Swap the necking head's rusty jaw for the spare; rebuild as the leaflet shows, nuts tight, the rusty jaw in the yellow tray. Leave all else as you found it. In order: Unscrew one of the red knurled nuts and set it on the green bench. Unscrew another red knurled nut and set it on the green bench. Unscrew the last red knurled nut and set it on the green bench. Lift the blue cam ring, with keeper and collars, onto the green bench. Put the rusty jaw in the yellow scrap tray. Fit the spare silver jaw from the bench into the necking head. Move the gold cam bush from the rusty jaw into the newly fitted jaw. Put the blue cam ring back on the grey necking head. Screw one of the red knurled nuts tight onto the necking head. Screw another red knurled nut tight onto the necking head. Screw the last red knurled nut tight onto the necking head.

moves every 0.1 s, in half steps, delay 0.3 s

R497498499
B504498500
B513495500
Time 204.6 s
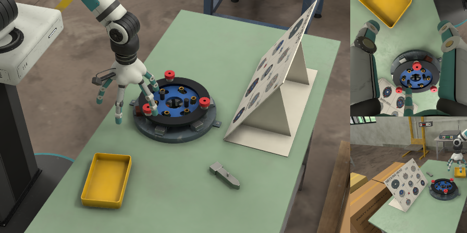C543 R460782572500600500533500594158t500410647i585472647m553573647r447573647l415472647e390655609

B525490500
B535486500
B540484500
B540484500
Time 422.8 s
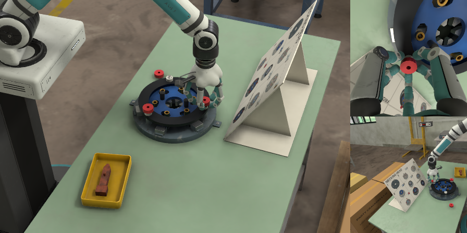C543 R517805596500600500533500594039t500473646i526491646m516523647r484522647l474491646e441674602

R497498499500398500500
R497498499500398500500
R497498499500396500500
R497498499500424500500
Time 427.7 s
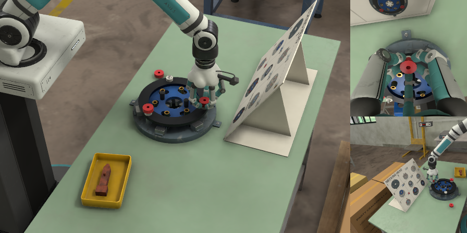C543 R516806596500600500401500489029t500477646i521493646m513517647r487518646l479493646e441674602

R497498499500452500500t500497499i502499499m501502499r498502499l497500499
R497498499502416499500t500498500l497500500
R497498499502400499500l498500500
R497498499499398498500t500501500
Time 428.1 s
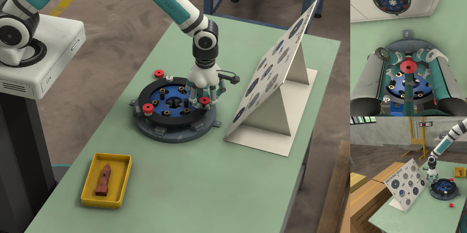C543 R516806596500600500402500482032t500476646i523493646m514519646r486520647l477492646e441674602

R497498499499396498500t500500501i501499501m502502501r499501501
R497498499500396500500t500499501i501499501l499499501
R499498498500398500500i501499501
R499498498500396500500
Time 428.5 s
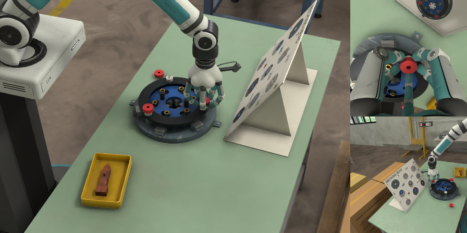C543 R516806596500600500429500429036t500474645i525492645m515520646r485521646l475492646e441674602

R497498499500396500500t500499500i501500500
R497498499500398500500
R497498499500398500500
R497498499500396500500
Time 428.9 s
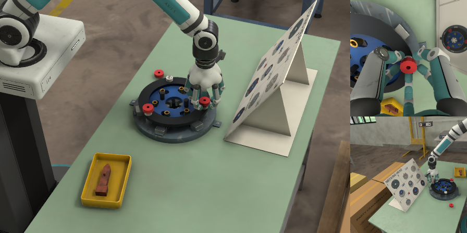C543 R517806596500600500511500401039t500473646i526491646m516522647r484522647l474491647e441674602

R497498499500396500500
R497498499500396500500
R498498501502396499500
R498498501502398499500
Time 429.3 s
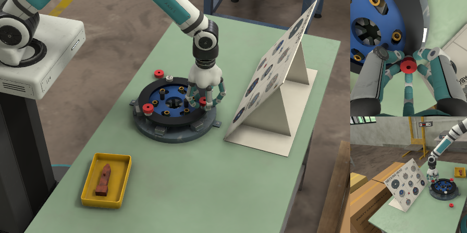C543 R516806596500600500579500438039t500472646i526492646m516522647r484522647l474491647e441674602

R497498499499398498500
R497498499499396498500
R497498499500396500500
R497498499500398500500
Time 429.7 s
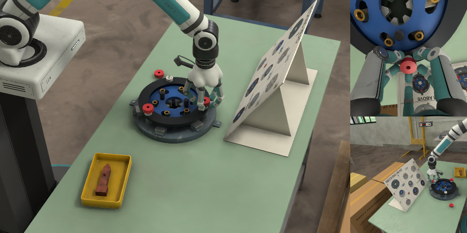C543 R517806596500600501599500513039t500472646i526492646m516522647r484522647l474491647e441674602

R497498499500398500500
R497498499499396498500
R497498499499396498500
R497498499500396500500
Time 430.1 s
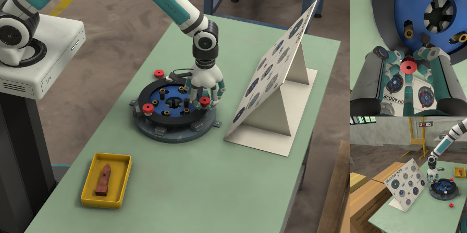C543 R516806596500600501560500580039t500472646i526492646m516522647r484522647l474491647e441674602

R497498499500396500500
R497498499499398498500
R497496499499398498500
R497496499500396500500
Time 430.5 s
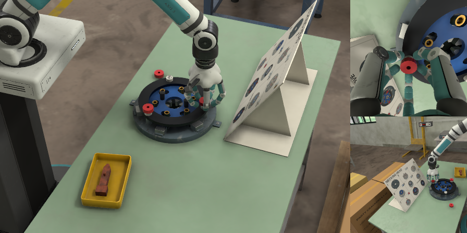C543 R516806596500600500485500599039t500472646i526492646m516522647r484522647l474491647e441674602

R497498499500396500500
R497500499500424500500
R497498499500468500500
hold
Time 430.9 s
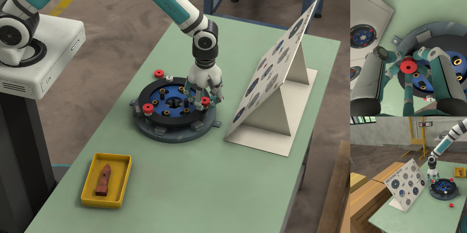C543 R516805596500600500419500558039t500472646i526492646m516522647r484522647l474491647e441674602

hold
Rm499500500
Rt500503500i497501500m497497500r502497500l504501500
R497498499499510498500t500507500i494502500m495494500r504494500l507502500
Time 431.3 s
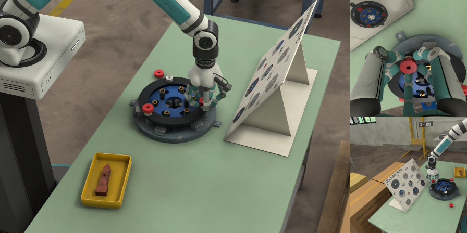C543 R516806596500600500404500528039t500472646i526492646m516522647r484522647l474491647e441674602

R497498499500546500500t500510500i491503500m497495500r503496500l510503500
R498498501500582500500t500504500i496501500m497495500r503495500l505502500
R497500499500598500500t500501499i499500499m498497498r502497498l502501498
R496500499500602500500t500506496i491502495m492490494r507489494l510503494
R497500499500602500500t500513493i483506490m487484489r511483489l518506489
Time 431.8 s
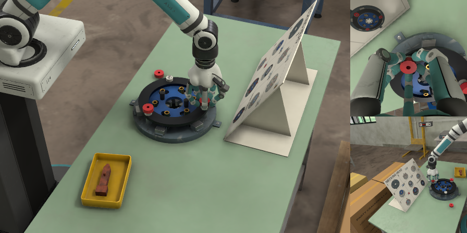C543 R516805596500600500409500542031t500477647i522493647m513519647r486519647l478493647e441674602

R497498499500602500500t500517491i479507487m485481486r513480486l523507486
R497498499502604499500
R497498499502602499500i480506488
R497496499500602500500i480506489r512481488
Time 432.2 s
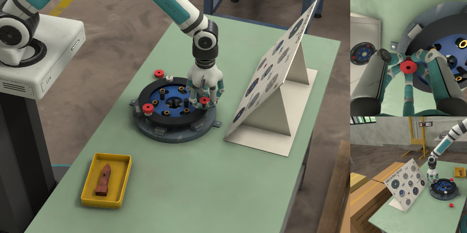C543 R516806596500600500464500593028t500478646i521493646m513517647r488518647l479493646e441674602

R497498499500602500500
R497498499500602500500
R497496499500602500500
R497498499500602500500
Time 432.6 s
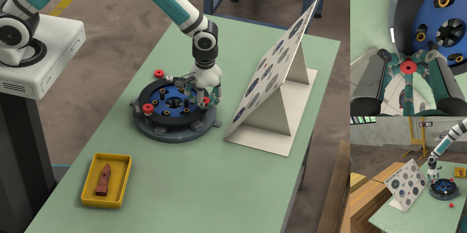C543 R516806596500600500541500591027t500478646i521494645m512517646r488518646l479492646e441674602

R497498499502602499500i480505489m487481487l521509487
R497498499502602499500
R497498499500604500500
R497498499501602502500
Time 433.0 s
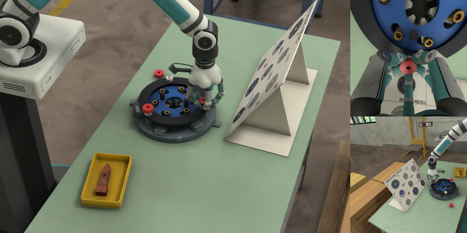C543 R516806596500600500593500535027t500478646i521494646m512517646r488518646l480492646e441674602

R497498499502602499500
R497498499500602500500
R497498499500602500500
R497498499500602500500
